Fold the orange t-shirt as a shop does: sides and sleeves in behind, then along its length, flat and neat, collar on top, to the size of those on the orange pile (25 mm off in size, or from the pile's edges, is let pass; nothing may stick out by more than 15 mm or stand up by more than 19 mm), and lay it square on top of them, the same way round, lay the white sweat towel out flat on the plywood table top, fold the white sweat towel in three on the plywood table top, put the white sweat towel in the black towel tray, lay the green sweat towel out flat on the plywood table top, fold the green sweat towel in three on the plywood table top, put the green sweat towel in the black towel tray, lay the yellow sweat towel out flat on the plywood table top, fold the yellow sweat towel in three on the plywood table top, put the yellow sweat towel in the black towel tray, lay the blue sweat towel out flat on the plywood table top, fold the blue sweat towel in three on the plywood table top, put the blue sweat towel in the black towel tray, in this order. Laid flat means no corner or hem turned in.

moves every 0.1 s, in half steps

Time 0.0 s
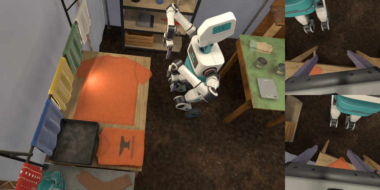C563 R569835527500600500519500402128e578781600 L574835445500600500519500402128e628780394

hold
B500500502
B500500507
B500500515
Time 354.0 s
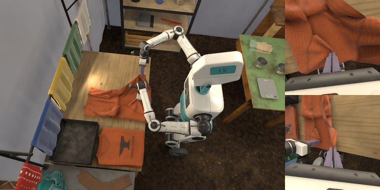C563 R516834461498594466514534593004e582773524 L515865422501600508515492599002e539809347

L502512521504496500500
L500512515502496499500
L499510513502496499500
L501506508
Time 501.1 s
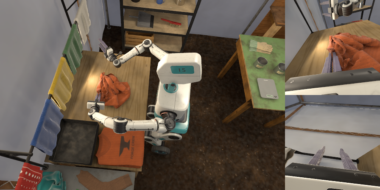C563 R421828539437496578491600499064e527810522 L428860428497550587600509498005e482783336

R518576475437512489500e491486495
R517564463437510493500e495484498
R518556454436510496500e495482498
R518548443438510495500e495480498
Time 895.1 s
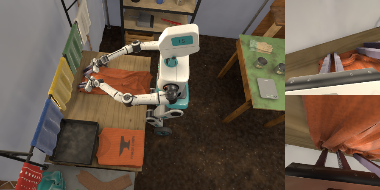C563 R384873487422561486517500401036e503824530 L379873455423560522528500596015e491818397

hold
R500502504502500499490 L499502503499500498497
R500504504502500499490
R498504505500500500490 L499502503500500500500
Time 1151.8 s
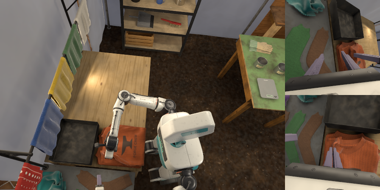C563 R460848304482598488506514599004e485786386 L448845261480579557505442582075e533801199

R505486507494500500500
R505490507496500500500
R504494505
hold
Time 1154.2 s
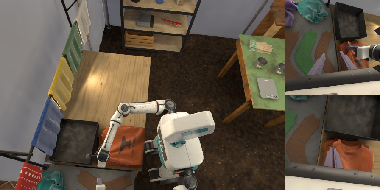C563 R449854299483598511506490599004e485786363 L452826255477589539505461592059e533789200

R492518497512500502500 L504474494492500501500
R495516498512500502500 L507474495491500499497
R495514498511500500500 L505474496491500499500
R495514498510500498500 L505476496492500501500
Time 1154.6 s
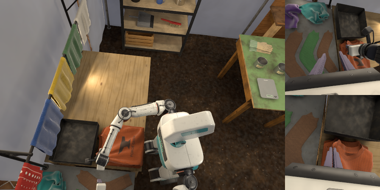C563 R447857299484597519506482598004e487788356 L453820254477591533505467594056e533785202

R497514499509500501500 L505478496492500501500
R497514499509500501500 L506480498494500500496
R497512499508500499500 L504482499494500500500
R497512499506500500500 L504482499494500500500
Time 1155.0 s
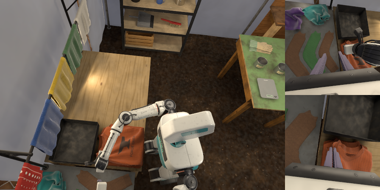C563 R447860299484595525506475597004e488790351 L454816253477593529505472596052e532781203

R497510499507500501500 L506484498494500500500
R500508500 L504488500496500500500
R500504500502500499500 L502494499
L500500500500500500497
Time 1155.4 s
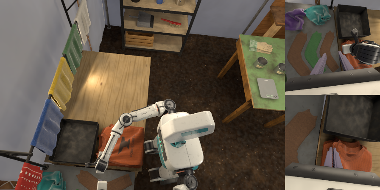C563 R447861299484595528506473596004e489791348 L455814253477594526505474597052e532779204

R500500500 L500500500500500500497
hold
hold
hold
R499504498503500501500
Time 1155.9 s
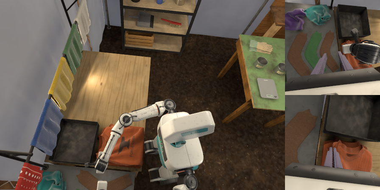C563 R447861299484595528506473596004e489791348 L455814253477594526505474597049e532779204

R497510499506500500500
R497512499506498500500
R499510498504498500500
hold
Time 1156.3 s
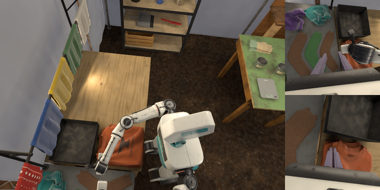C563 R447863298484594531506469595004e490793345 L455814253477594526505474597049e532779204

R500504500502500499500
hold
R500502500
R500500500500500500518
hold
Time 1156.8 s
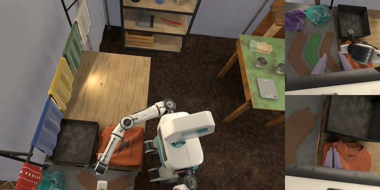C563 R447864298484594532505469595004e491794344 L455814253477594526505474597049e532779204

hold
hold
hold
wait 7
R500496494498500501500
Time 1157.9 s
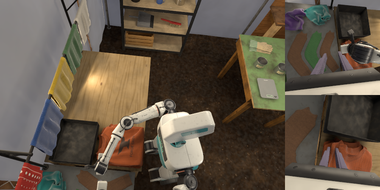C563 R447864298484594532505469595022e491794344 L455814253477594526505474597049e532779204

R499490487496500501503
R500484483496500500503
R501480482496502500504
R502476484492502501500
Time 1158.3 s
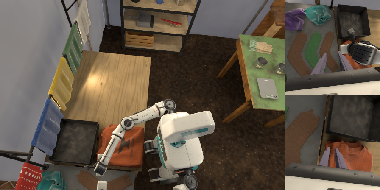C563 R447861295485594529506472596026e492792342 L455814253477594526505474597049e532779204

R503474486487500501503
R504472490483500500500
R507470491481500501500
R508468493481500501500e486474546
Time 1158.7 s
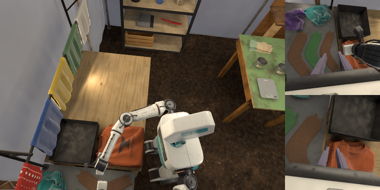C563 R448854292483597518506483598029e489789349 L455814253477594526505474597049e532779204

R511468496483500500504
R511468500486500502500
R510470503489500500503
R509470507489500500500
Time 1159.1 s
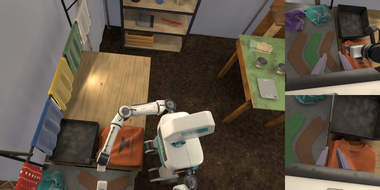C563 R450848292482598507506494600036e487784358 L455814253477594526505474597049e532779204

R511470511489500500500
R510472515489500500500
R510472515491500499504
R509474518491500499500
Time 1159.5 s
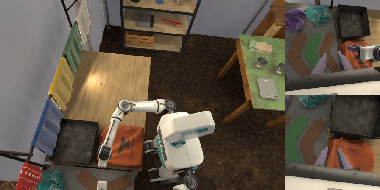C563 R452841295482598499506502600040e486782367 L455814253477594526505474596049e532779204

R511476522491500499500
R510478524491500499500
R510480524492500501503e502488542
R510482524494500500500
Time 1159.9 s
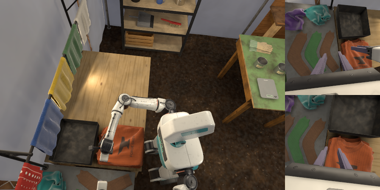C563 R454836300482598492506509599043e485780377 L455814253477594526505474596049e532779204

R510484524494500500500
R507486523493500499500
R506488521
hold
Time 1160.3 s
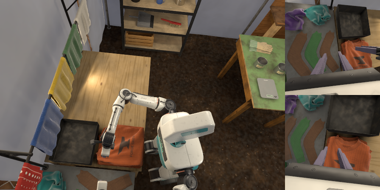C563 R456833305482598488506514599043e486779385 L455814253477594526505474597049e532779204

R501498504500500500500
hold
hold
B500500499
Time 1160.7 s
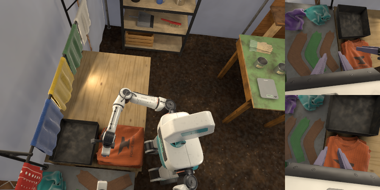C563 R456833305482598488506514599043e486779386 L455814253477594526505474597049e532779204

B500500491
B500500476
L499500503 B500500460
R500500504 L498500505500502500500 B500500446
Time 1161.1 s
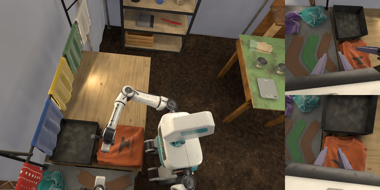C563 R455833314481598489513514598043e491779392 L450814261478594528512474596049e525779207

B500500437
B500500433
B500500434
L500500500 B500500439
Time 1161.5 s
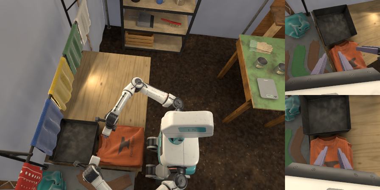C563 R457833339479598493532514594043e507779409 L441814289485594532531474592049e503779222

B500500448
B500500462
R499500498 L501500497 B500500479
L500500496
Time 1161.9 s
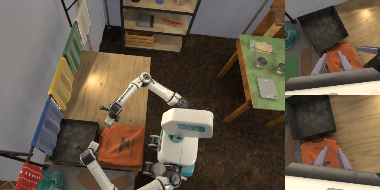C563 R460833355478597495543514589043e518779418 L439814307489594533542474587049e492779232

R499500496
L499500498
hold
hold
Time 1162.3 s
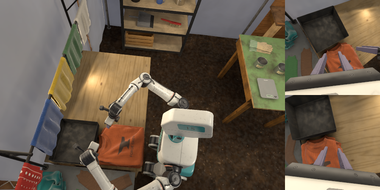C563 R460833354478598495543514589043e518779417 L439814306488594533542474587049e492780231

R501500508498496501500 L504506509498496501500
R500500517494492502500 L507510519496492500500
R500500522492490501500 L511514528496490500500
R501500523494490500503 L512516530496490500500
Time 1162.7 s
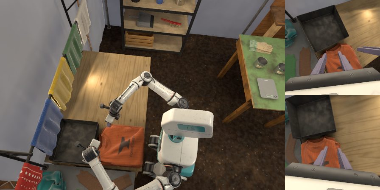C563 R460833357478597491538517591043e520781422 L440816310487594531537476590049e492779233

R501502523494488502500 L514518529494488500500
R500502526493486503500 L513518532494488500500
R501504530490486502500 L514520535494488500500
R501504530490486502500 L514522535494486500500
